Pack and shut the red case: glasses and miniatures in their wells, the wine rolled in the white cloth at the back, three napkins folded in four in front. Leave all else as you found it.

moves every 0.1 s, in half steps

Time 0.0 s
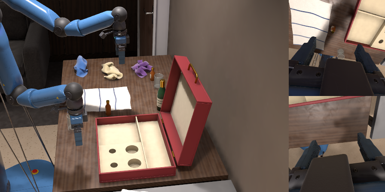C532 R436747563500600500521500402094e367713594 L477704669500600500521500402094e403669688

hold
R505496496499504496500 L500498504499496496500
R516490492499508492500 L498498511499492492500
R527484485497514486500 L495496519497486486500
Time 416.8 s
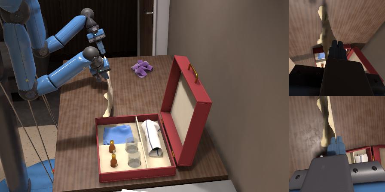C532 R457727662521581555593466514002e376711603 L447726730537589474593466514001e363711712

R469510493497500503500 L469510493
R484506498 L484506498501500502500
L496502500501500502500
hold
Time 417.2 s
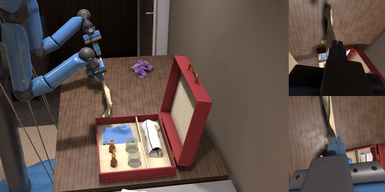C532 R453728661520582554593467515002e373711602 L442727729535590474593467514001e360711710

hold
hold
hold
hold
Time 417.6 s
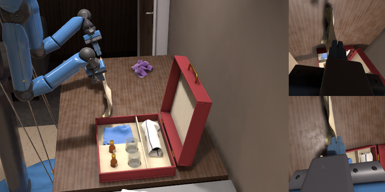C532 R453729661520582554593467515002e373711602 L443727729535590474594468514001e360711710

L500500500
hold
R500500500
hold
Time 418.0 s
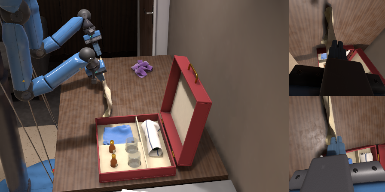C532 R453729661520582554593467515002e373711602 L443727729535590474594468514001e360711710

hold
hold
hold
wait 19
R506482498502500495500 L506482498500500496500
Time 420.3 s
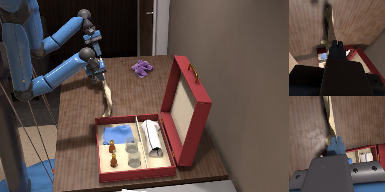C532 R453729661520582554593467515002e373711602 L443727729535590474594468514001e360711710

R514462497503500490500 L514462497502500489500
R522444496505500485500 L522444496502500484500
R526430496505498481500 L526430494504500481500
R528424495505498479500 L528426494503500480500
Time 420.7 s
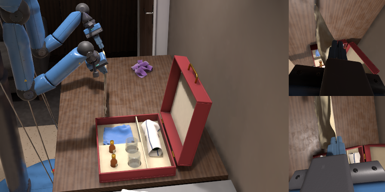C532 R458715660530577557588455514002e376711603 L448714728547585476588455514001e363711711

R526428496505500481500 L528428494503500480500
R522442496505500485500 L522442496502500484500
R514460497502498489500 L514460499500500489500
R508480499 L508480499500500494500
